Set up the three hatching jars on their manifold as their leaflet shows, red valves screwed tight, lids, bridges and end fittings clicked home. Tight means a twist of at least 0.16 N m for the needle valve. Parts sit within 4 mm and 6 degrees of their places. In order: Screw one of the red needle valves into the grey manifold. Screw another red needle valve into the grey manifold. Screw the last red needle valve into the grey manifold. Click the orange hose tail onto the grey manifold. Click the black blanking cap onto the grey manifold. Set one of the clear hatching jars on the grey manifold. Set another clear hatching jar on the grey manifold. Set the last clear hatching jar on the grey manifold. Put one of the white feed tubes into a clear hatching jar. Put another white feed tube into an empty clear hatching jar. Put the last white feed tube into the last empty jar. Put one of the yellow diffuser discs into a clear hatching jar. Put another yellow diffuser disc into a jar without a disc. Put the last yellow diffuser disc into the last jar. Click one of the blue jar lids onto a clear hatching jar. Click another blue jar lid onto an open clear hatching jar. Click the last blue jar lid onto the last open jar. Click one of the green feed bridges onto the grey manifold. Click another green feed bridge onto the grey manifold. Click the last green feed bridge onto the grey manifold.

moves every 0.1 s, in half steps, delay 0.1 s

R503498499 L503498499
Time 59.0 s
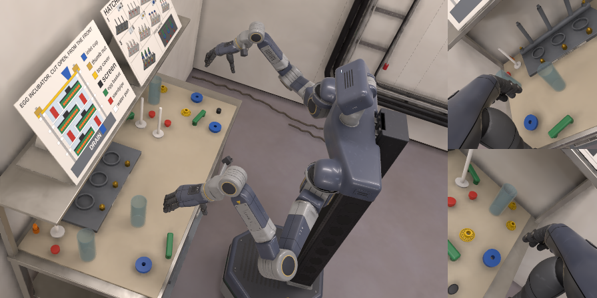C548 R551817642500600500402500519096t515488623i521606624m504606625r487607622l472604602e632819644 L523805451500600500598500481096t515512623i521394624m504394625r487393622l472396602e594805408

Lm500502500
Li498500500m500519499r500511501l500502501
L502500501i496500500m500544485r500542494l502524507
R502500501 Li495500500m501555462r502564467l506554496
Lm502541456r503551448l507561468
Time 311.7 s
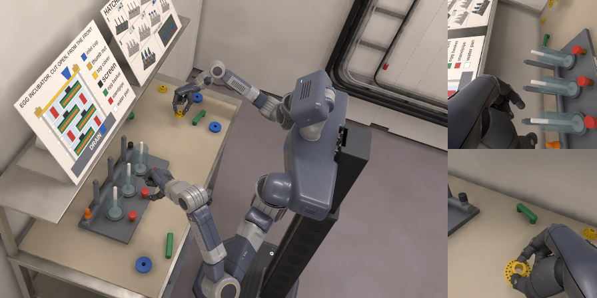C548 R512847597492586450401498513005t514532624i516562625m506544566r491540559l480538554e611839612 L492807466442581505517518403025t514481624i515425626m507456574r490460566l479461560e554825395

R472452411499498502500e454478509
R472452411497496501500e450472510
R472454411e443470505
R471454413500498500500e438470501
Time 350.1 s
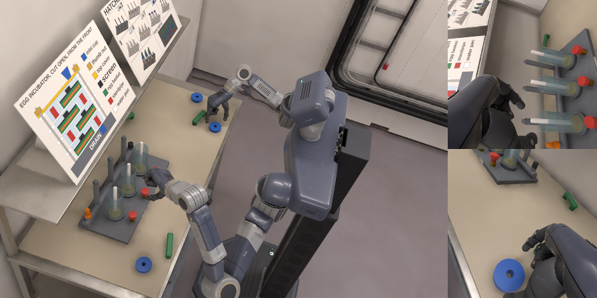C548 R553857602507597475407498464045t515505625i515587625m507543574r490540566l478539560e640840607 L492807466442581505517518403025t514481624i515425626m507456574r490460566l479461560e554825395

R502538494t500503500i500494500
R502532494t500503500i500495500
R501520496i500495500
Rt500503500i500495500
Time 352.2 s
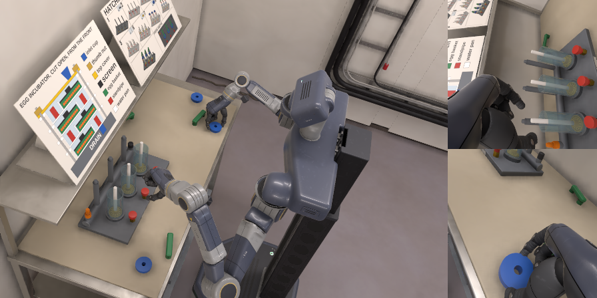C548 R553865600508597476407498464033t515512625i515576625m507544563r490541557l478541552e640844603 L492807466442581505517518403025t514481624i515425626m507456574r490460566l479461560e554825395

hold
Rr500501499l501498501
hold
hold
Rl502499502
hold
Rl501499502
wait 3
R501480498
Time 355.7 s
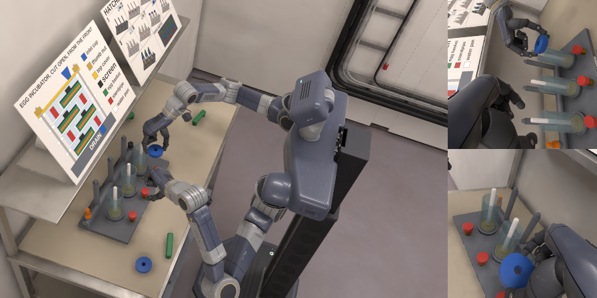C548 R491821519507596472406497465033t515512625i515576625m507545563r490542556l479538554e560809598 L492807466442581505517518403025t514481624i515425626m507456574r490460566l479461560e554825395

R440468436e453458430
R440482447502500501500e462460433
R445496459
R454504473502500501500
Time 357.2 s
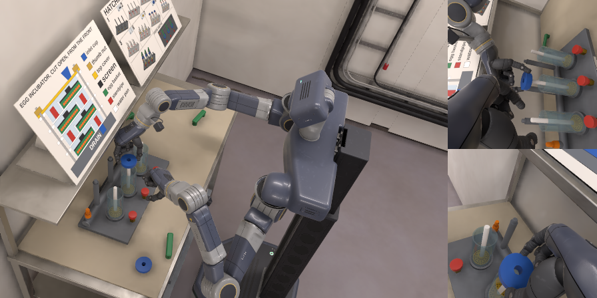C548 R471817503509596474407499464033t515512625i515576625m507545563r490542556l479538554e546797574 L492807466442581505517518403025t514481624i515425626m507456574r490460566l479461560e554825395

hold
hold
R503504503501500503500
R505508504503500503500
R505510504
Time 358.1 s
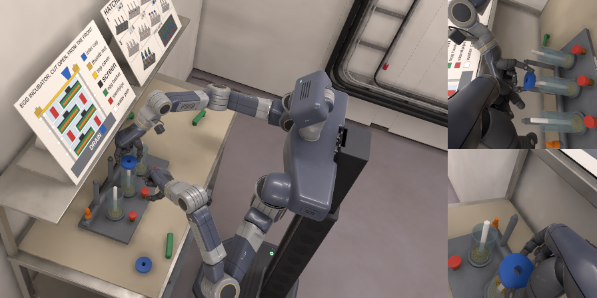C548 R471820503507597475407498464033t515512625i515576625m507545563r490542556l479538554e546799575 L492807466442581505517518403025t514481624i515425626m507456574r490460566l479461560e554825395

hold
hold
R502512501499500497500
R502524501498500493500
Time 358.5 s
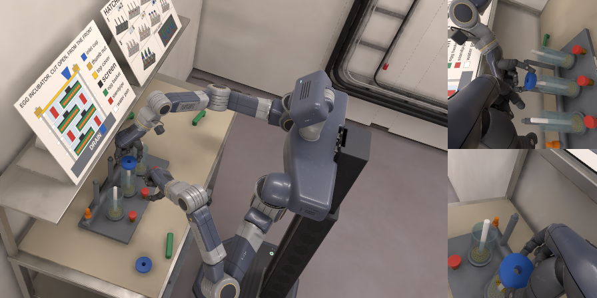C548 R471821503507597475407498464033t515512625i515576625m507545563r490542556l479538554e546799575 L492807466442581505517518403025t514481624i515425626m507456574r490460566l479461560e554825395

R502528501497500490500
R501524503497500490500
R503518503498500493500
R503512503
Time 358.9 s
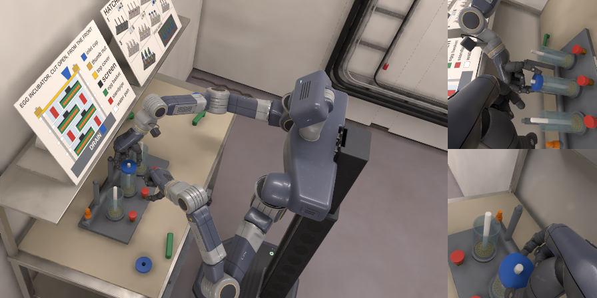C548 R471827503514595474407504464033t515512625i515576625m507545563r490542556l479538554e546802574 L492807466442581505517518403025t514481624i515425626m507456574r490460566l479461560e554825395

R501506503
R499502502501500503500
R502502501502500507500
R506504500503500510500
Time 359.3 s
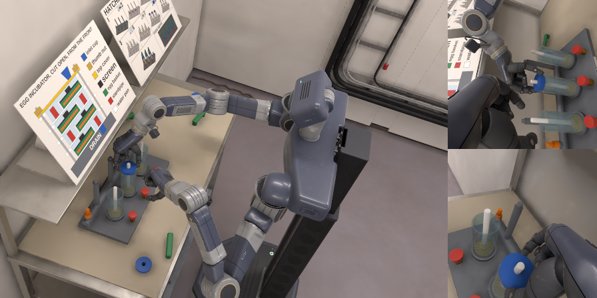C548 R470829503514596474407504464033t515512625i515576625m507545563r490542556l479538554e546803573 L492807466442581505517518403025t514481624i515425626m507456574r490460566l479461560e554825395

R506504500503500510500
R506502500501500509500e504502512
hold
hold
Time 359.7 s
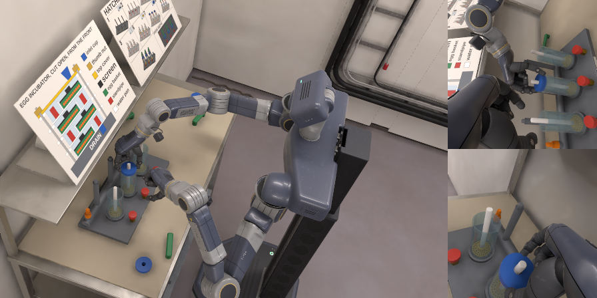C548 R471829503507597475407498464033t515512625i515576625m507545563r490542556l479538554e547804576 L492807466442581505517518403025t514481624i515425626m507456574r490460566l479461560e554825395

R504502501t500508500i500491499m499499511r500498510l500501505
R504504501t501525496i502477495m500499509r500498508l500501503
R503506503t503540489i505463487m500500504r500499503l500502500
R501510503t504546486i506458483m500500497r500500497l501500497
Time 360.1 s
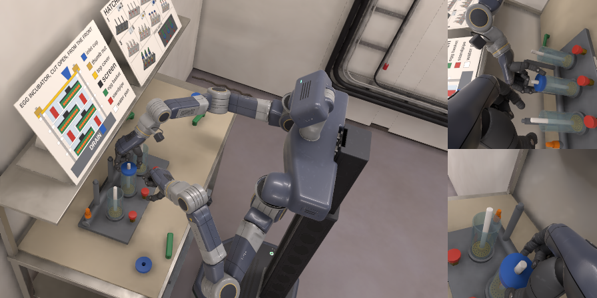C548 R471829503507597475407498464033t515512625i515576626m506543572r490540564l479539558e547804576 L492807466442581505517518403025t514481624i515425626m507456574r490460566l479461560e555825395

R501514503i507458483l501500498
R501520503500498500500m500500497r500500497l500500498
R502526501m500500497l500500498
R502530501m500500497r500501497
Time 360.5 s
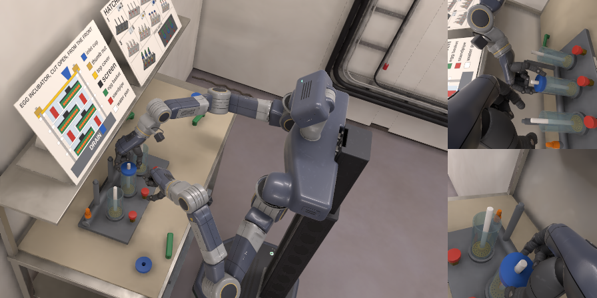C548 R471830503506597475407497463031t516513625i515575625m506543567r491540559l479540554e547805576 L493807466442581505517518403025t514481624i515425626m507456574r490460566l479461560e555825395

R501534503t503545485m500500497l500501498
R501536503
Rm500501498r499501499
R502532501503500497500
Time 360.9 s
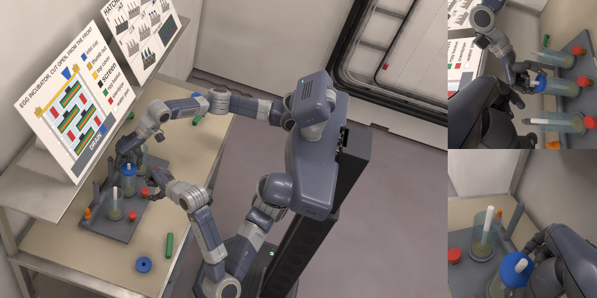C548 R471831503506596474407496463031t516513624i515576625m506544564r491541557l478541552e548805576 L493807466442581505517518403025t514481624i515425626m507456574r490460566l479461560e554825396

R502522501m500501499r499501499l500501499
R501512503503502497500
R502510501
hold
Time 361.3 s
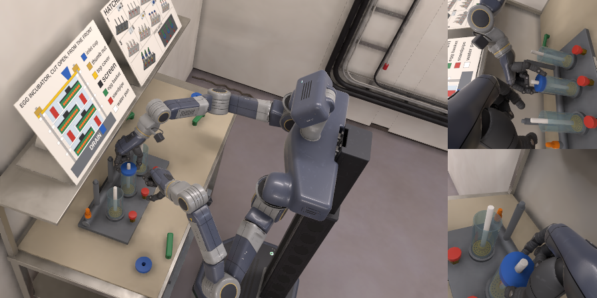C548 R471830503507597475407497463032t516513624i515576625m506545563r490542556l478542551e547805576 L492807466442581505517518403025t514481624i515425626m507456574r490460566l479461560e554825396

hold
R503504503t503542488i506461486r500501499
R501498503t502534491i505467490
R502492501500502500500t501530494i504471493
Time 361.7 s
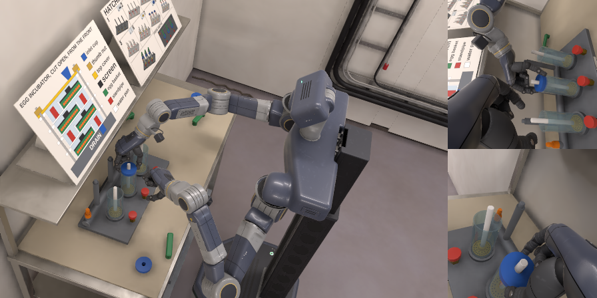C548 R471830503507597476407498464032t516513624i515576625m506545563r490543556l478542551e547805576 L492807466442581505517518403025t514481624i515425626m507456574r490460566l479461560e554825395

R504488501t501527495i503475494
Rt501524496i502477495
R504492501500500500500t502522496i502479495
Rt501521497i501480496
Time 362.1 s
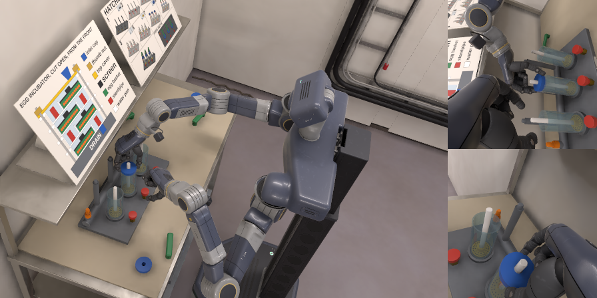C548 R471829503507597476407498464033t515513624i515576625m506545563r490543556l478542551e547804576 L492807466442581505517518403025t514481624i515425626m507456574r490460566l479461560e554825395

Rt502520497i502481496
Rt502519498i502482497
R504504501
R504510501t501519498
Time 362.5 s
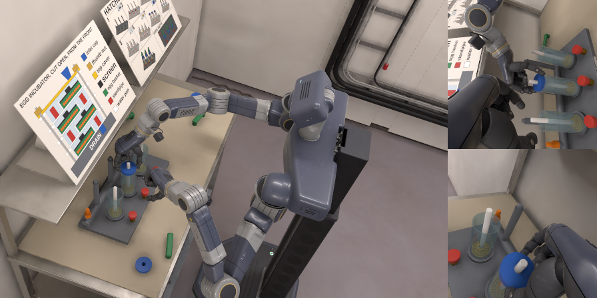C548 R471829503507597476407498464033t516512624i515576625m506545563r490543556l478542551e547804576 L492807466442581505517518403025t514481624i515425626m507456574r490460566l479461560e554825395

Rt501518498i501483497
R503502503
hold
hold
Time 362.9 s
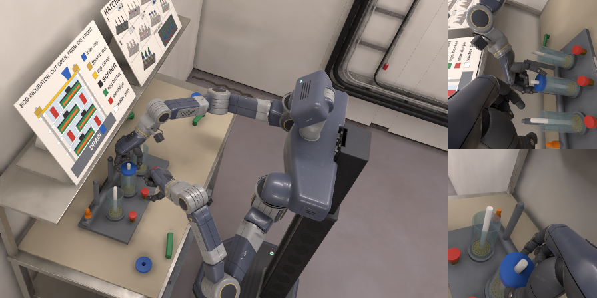C548 R471830503507597476407498464033t516512625i514576625m506545563r490543556l478542551e547805576 L492807466442581505517518403025t514481624i515425626m507456574r490460566l479461560e555825395

hold
Rt500509499i501492499 L501508496501496496500t501509501i500492500
Rt499500500i500499500 L502516488505492491500t501516501i500485500
Rt500498500i500501500 L501524479510488484500t500514500
R504498499t500498500i500503500 L501530473512484479500
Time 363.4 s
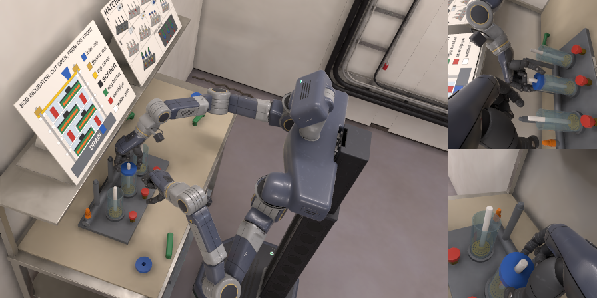C548 R471830503507597476407498464034t516511625i514577625m506545563r490543556l478542551e547805576 L492809464445583505520520404036t515488625i515418626m507456574r490460566l479461560e556826396

R507486498t500497500i500504500 L501536468512482477500
R514470496t500496500i500508500m500499503r500499502l500499501 L501540468513482475500t500501500
R528456493t500498500i501506500m500499506r500498506l500500503e497474508 L501540468515482476500
R540448489t500501500i501503500r500499504l500499503 L501540466515480476500
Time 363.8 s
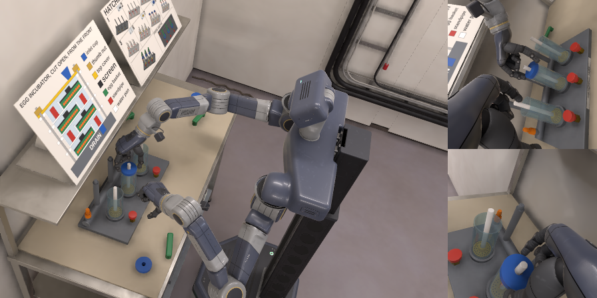C548 R472827503507597476407498464040t516507625i514581625m506544563r490543556l478541551e547804576 L492817458459591508536524410048t515496624i515410626m507456574r490460566l479461560e561832396

R553444487m500500506r500497504l501498506 L501540466513480475500
R560440485m500500506r500499505 L501540466513482475500
R558444487t499501500l500500503 L499540466513480475500e523514502
R551454488r500501503l500500502 L499540466513480475500
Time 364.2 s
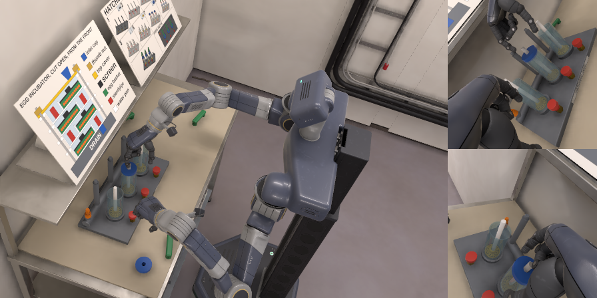C548 R482816500507597476407498464041t516508625i515585625m506544571r490539562l478539557e547798579 L493827450475596514553525419048t515496625i515410626m507456574r490460566l479461560e567837398

R539466491m500500501r500500502 L499540466515482476500
R528476493 L499542466515482476500
R514486496r500500501l501500501 L499542466513480475500
R506494500 L499540466513480475500
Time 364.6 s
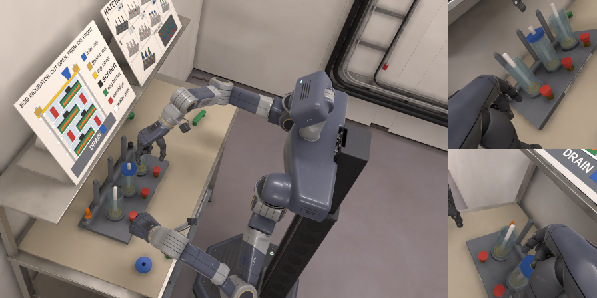C548 R491808497507597476407498465040t515509625i515585625m506543574r490540566l478539559e547795580 L493836443491597523569523431048t515496625i515410626m507456574r490460566l479461560e572841400

R504498501 L500542464513480475500
L502542465513482475500
L501542466513482475500e510504501
L501540466512482477500e509502499
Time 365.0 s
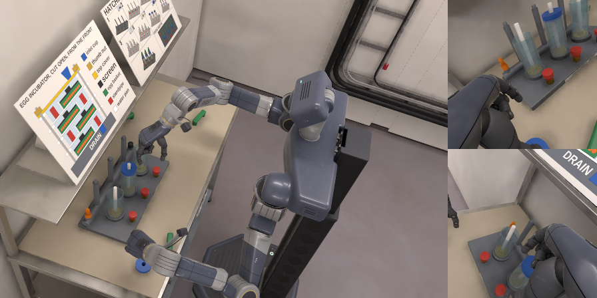C548 R491807497507597476407498464040t515509625i515585625m506543574r490540566l479539560e547795580 L493846435506594533581515444048t515496625i515410626m507456574r490460566l479461560e574843401

L501538468512482479500e506502500
L501532473511484481500
L501524479507488486500
L501516485505492491500
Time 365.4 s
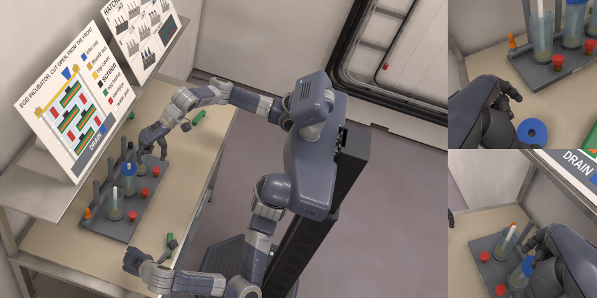C548 R491807497507597476407498464040t515509625i515585625m506543574r490540566l479539560e547795580 L493854429516589543590505456048t515496625i515410626m507456574r490460566l479461560e576844401

L502508494
L503500499501500498500
hold
hold
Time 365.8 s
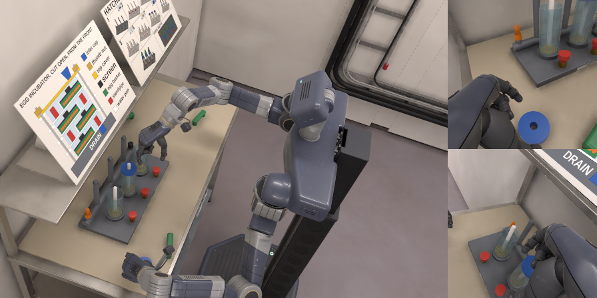C548 R491807497507597476407498464040t515509625i515585625m506543574r490540566l479539560e547795580 L493856427519587546591502459048t515496625i515410626m507456574r490460566l479461560e576844402

L503498503
hold
L504508506t500496500i500504500
L507526511500498500500
